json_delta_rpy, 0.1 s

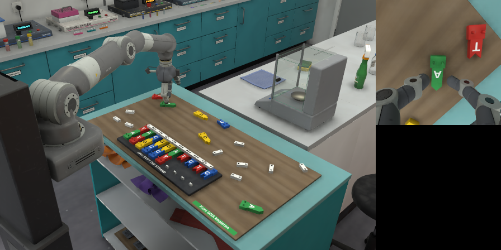R 807 237 63, 4 2 -100, 88 47 5, 30, tips 0 -28 176, 30 125 157, 0 25 178, -30 124 157. Base. Camera -447 -903 945, 66 53 -53, 63 -78 0

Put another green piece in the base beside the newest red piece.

{"arm": {"grip": 0.20}}
